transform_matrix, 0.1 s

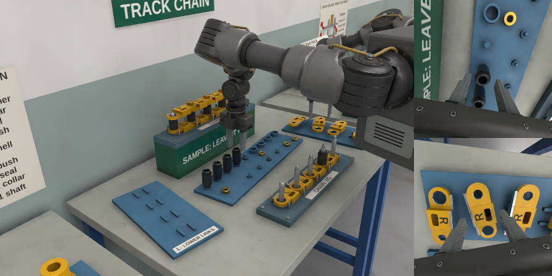R 646 -268 67, 0 0 -100, -79 -62 0, 62. L 577 211 93, 0 0 -100, -95 -32 0, 44. Base. Camera -391 876 667, 79 -45 -42, -51 -86 -4
right matrix: 0.615 -0.788 0.000 0.646 -0.788 -0.615 -0.004 -0.268 0.003 0.002 -1.000 0.067; gripper: 0.062
left matrix: 0.324 -0.946 0.000 0.577 -0.946 -0.324 -0.001 0.211 0.001 0.000 -1.000 0.093; gripper: 0.044
base: 0.000 0.000 0.000

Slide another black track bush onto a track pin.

right matrix: 0.615 -0.788 0.000 0.646 -0.788 -0.615 -0.004 -0.268 0.003 0.003 -1.000 0.067
left matrix: 0.323 -0.946 0.003 0.577 -0.946 -0.323 -0.002 0.211 0.003 -0.002 -1.000 0.070
